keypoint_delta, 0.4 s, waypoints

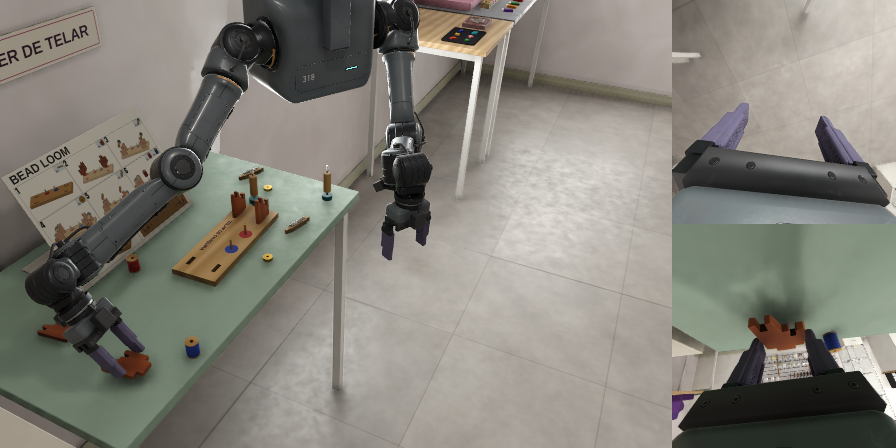R -399 908 840, 59 79 -18, 30 -1 95, 56. L 176 869 1171, 0 100 0, 82 0 57, 94. Base. Camera 952, 1 57 82, 100 -1 0

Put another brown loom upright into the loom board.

R491470495485503496515484457 L500500500 B500500500
